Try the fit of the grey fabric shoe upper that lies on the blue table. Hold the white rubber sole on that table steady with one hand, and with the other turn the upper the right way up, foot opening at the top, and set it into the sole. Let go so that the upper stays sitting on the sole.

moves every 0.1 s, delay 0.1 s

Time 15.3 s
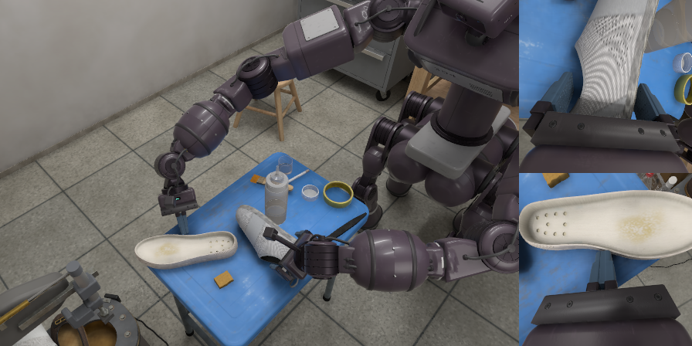C546 R448720401519576439405500469000e495656488 L514714384469577555564474572094e615670358

L499501499500500500460
R501509497 L499501498499500500460
R501508497 L499496496497500502460
L500491494494500505500
R501507497 L502488492491500508460
R501507498 L503489490488500510460
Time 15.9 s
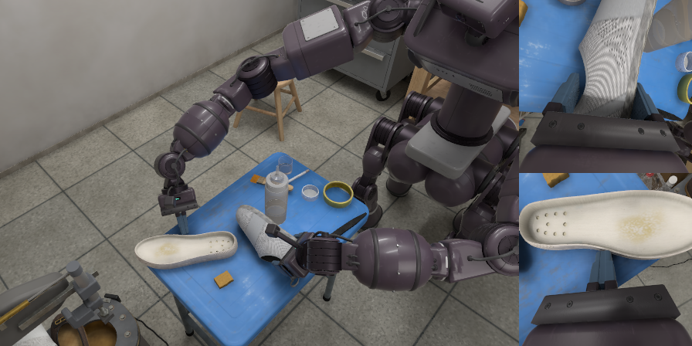C546 R448720401519577439405500469000e495655488 L514711382464579549566484574077e618669354

L503492490487500512490
L503495490487501513490
L503498491487501513490
L503498490487500512500
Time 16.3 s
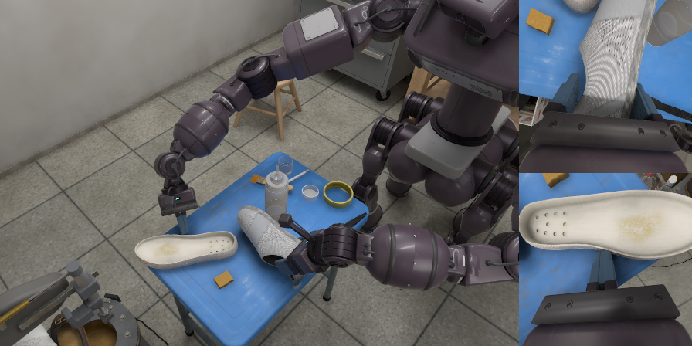C546 R448720401519577439405500469000e495655488 L516709378450579535567510574077e625669349

L503498490487500512500
L502498490487501512500
L502499490487501513500
L501499491487500513500
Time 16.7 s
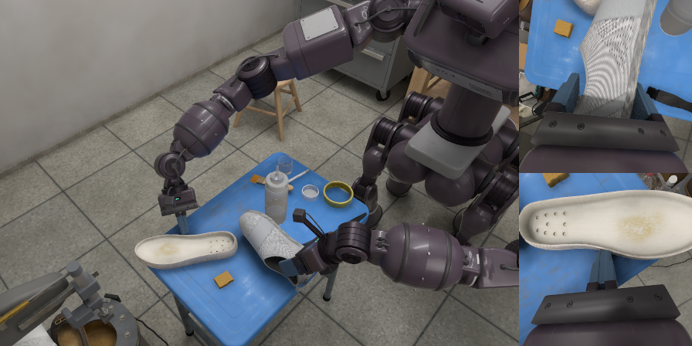C546 R448720401519577439405500469000e495655488 L517707375438575523564531570076e630669347

L501500491486500512500
L500499491486500512500
L500500491486500512500
L500501491487500512500
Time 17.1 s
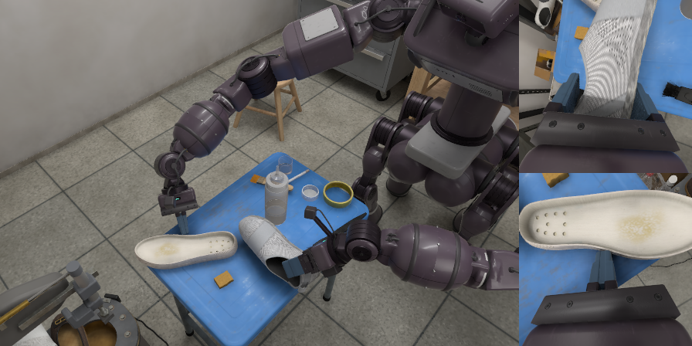C546 R448720401519577439405500469000e495655488 L517707371424564507555558561076e637673347

L499502492487500511500
L500504493488500510500
L500507496491500508500
L499507498494500506518
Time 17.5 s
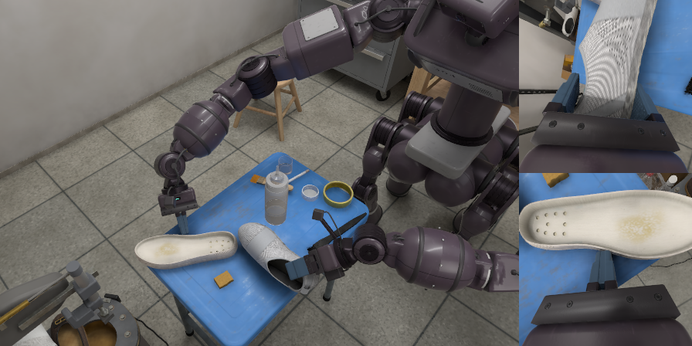C546 R448720401519577439405500469000e495655488 L517707368416554498546573551076e641677349

L498505498497500503500
L498503497
L497500496499500499500
L498498498500500499500
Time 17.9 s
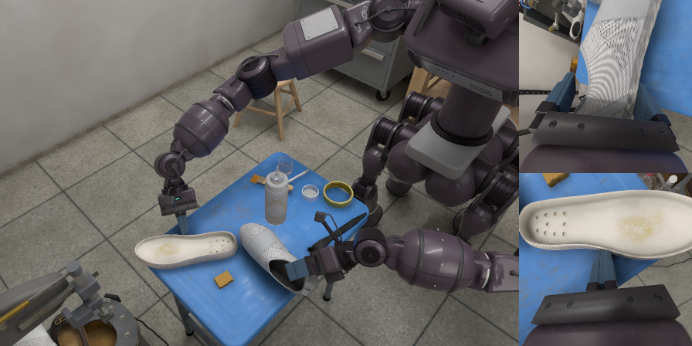C546 R448720401519577439405500469000e495655488 L517708368414550496543577548094e642680351

L504500502503500496500
L510504507507500494500
L517505512510500491500
L523506516513500489500
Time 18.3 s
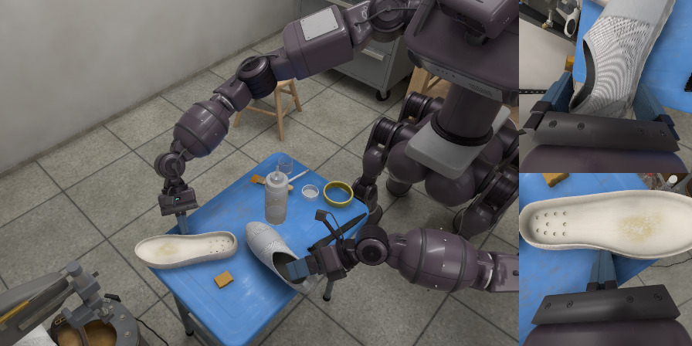C546 R448720401519577439405500469000e495655488 L520708370417556501548570553094e643678349

L524504512514500488500
L520502507515501489500
L514497497516502491500
L508493491516503492500
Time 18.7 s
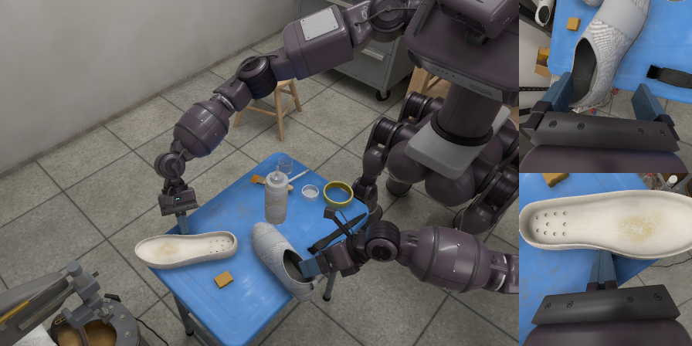C546 R448720401519577439405500469000e495655488 L529709373427567514558549565094e647674344

L505491486516503492500
L505491486517503492500
L505490485517502492500
L505490485517502492500
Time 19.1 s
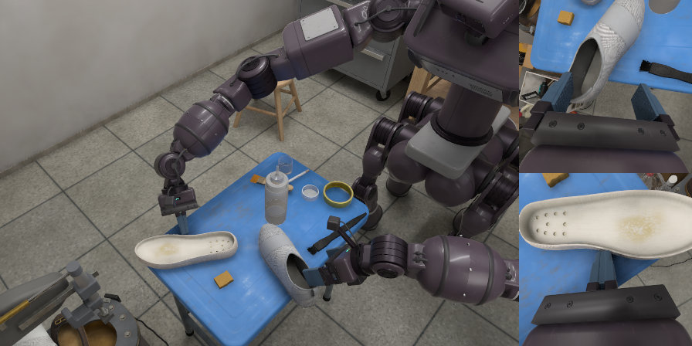C546 R448720401519577439405500469000e495655488 L531705369435569530564530570094e647668340

L504490486516503492500
L505491486517503493500
L505490486517503493500
L505490487517503492500
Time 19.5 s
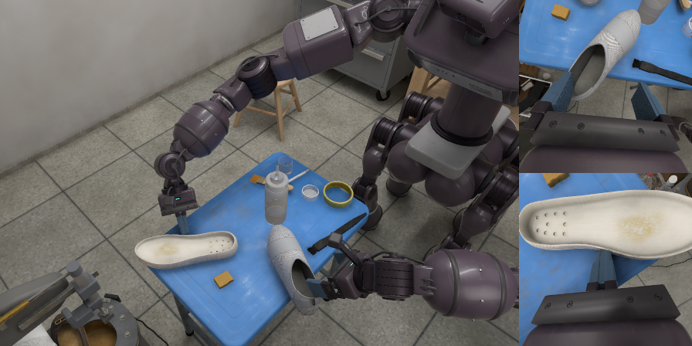C546 R448720401519577439405500469000e495655488 L534700362445566551570503572094e646665338

L504490487515503492500
L504491488514502493500
L504493491511502495500
L502496494508501497500
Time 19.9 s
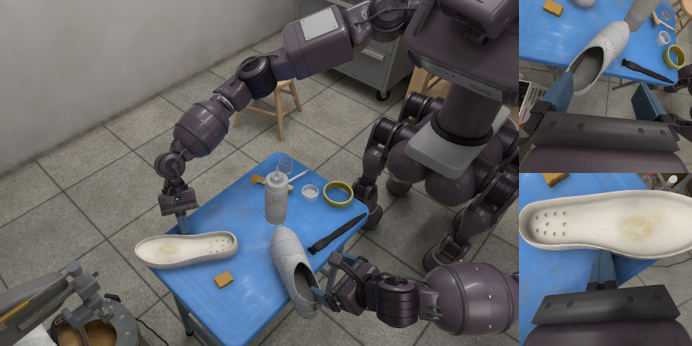C546 R448720401519577439405500469000e495655488 L536696358453560565572482568094e643664339

hold
hold
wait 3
L500503500
hold
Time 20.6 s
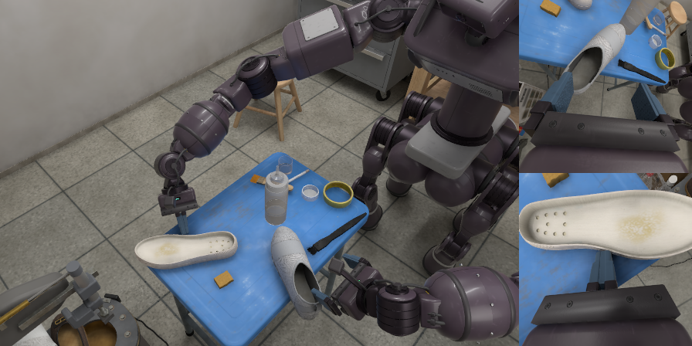C546 R448720401519577439405500469000e495655488 L536695357454559567572480567094e643664339

hold
hold
L499496500
L499491500
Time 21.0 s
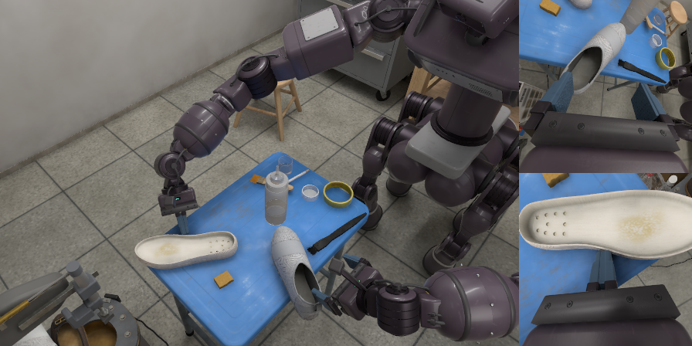C546 R448720401519577439405500469000e495655488 L536695357454559567572480567094e643664339

L497488498499502500500
L495489494498505500500
L492493488496511500500
L491499482495515500500
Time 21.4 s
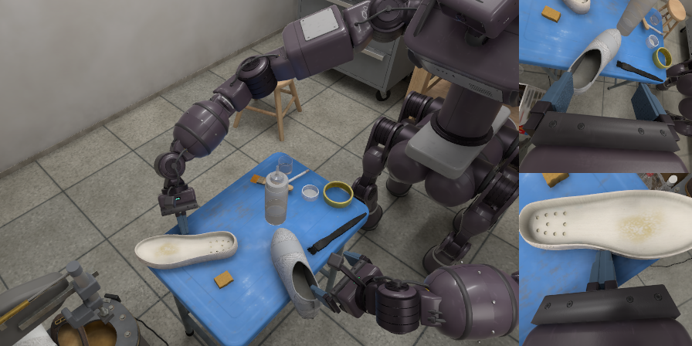C546 R448720401519577439405500469000e495655488 L534690355459561568576482562094e639660338

L490505479494517500500
L489510478493518500500
L489514479492518500500
L489516481493517500500
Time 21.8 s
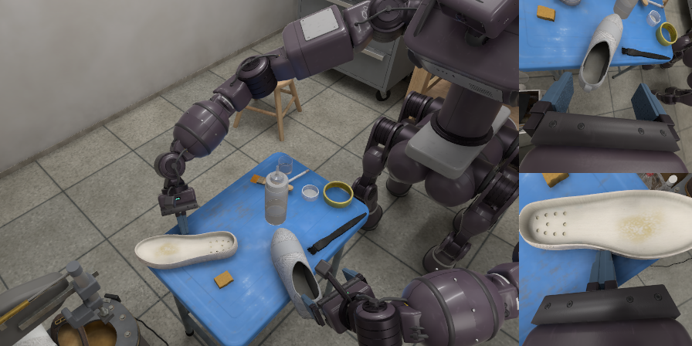C546 R448720401519577439405500469000e495655488 L531693348474566571588487545094e628656341

L492514485495513500500
L494510490496508500500
L498506494498504500500
hold
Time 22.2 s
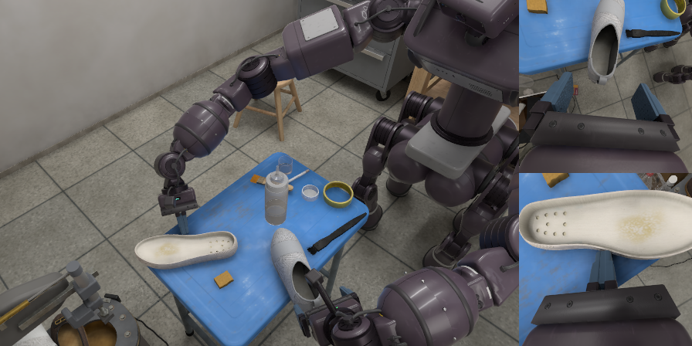C546 R448720401519577439405500469000e495655488 L528697342485570569595490531094e612650348

hold
L499502500
hold
L497508503
L494517510
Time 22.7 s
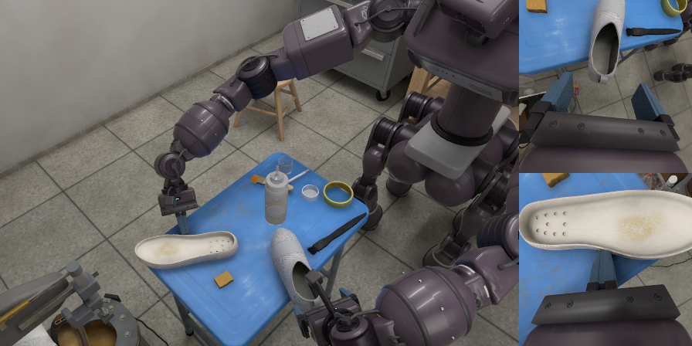C546 R448720401519577439405500469000e495655488 L528697342485570569595490531094e611650348

L492525516500501499500
L492526518
L493522516
L495520514
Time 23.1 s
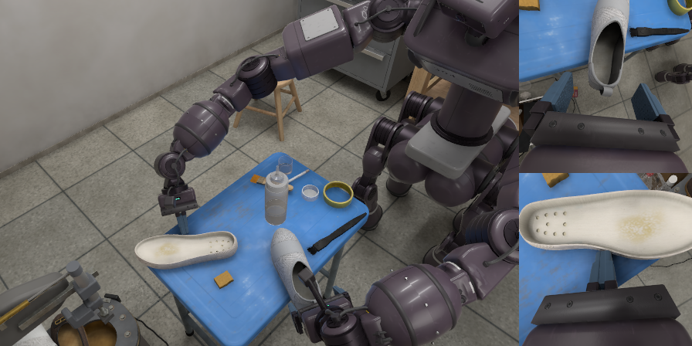C546 R448720401519577439405500469000e495655488 L525706348486570570595489530094e608654353

L497516511
L498512509
L499507504
hold
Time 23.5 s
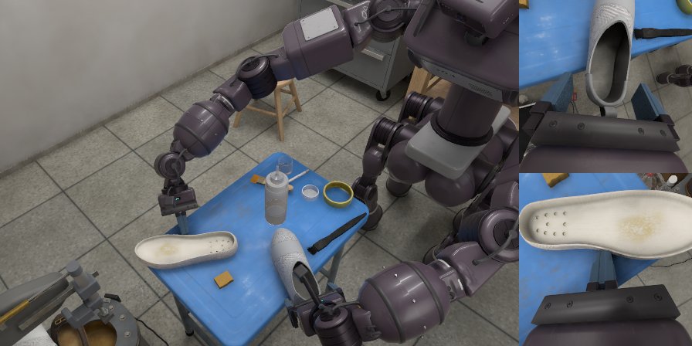C546 R448720401519577439405500469000e495655488 L524711353486570570595489530094e607657355

L499502500
hold
hold
L499501499500500500460
L499501499500500500460
L499501500500500500460
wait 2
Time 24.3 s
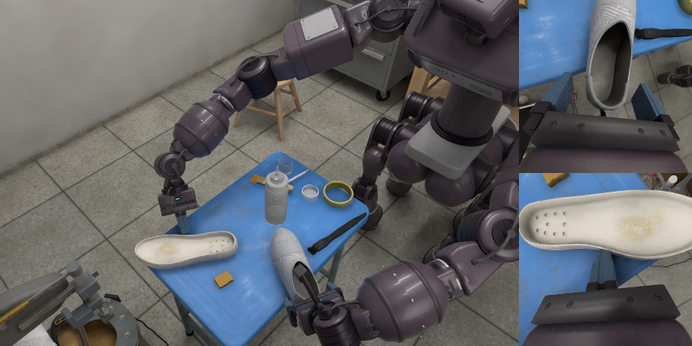C546 R448720401519577439405500469000e495655488 L524711353486571569595490530094e607657355

L500501499500500500460
L500501499500500500460
L500501499500500500490
L499496500500498500490
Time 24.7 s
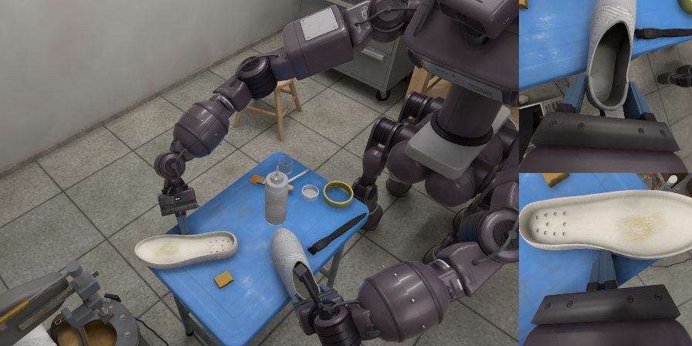C546 R448720401519577439405500469000e495655488 L524711353486571569595490530059e608657355

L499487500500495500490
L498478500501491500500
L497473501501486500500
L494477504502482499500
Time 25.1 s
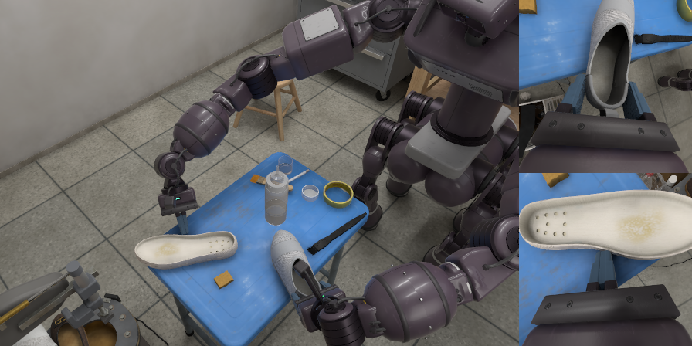C546 R448720401519577439405500469000e495655488 L524705353479571567592491538059e616657348

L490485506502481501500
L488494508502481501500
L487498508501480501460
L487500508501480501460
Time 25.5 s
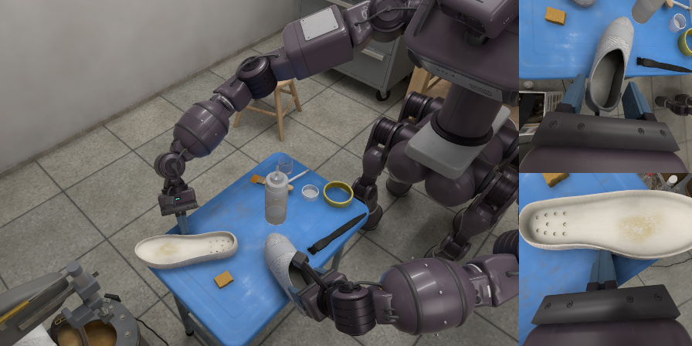C546 R448720401519577439405500469000e495655488 L520699356462570561579490561060e624659345

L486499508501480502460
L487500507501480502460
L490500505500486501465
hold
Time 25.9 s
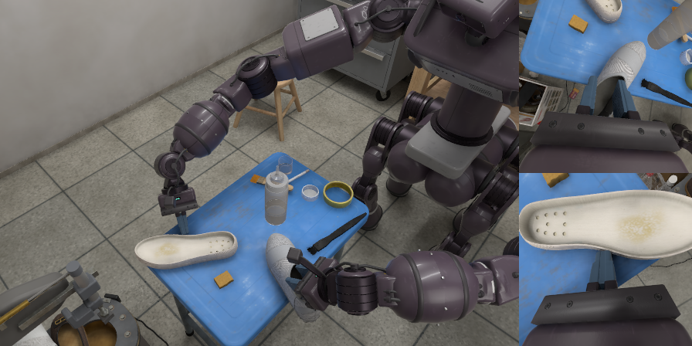C546 R448720401519577439405500469000e495655488 L516698359447568550562491578021e627661344

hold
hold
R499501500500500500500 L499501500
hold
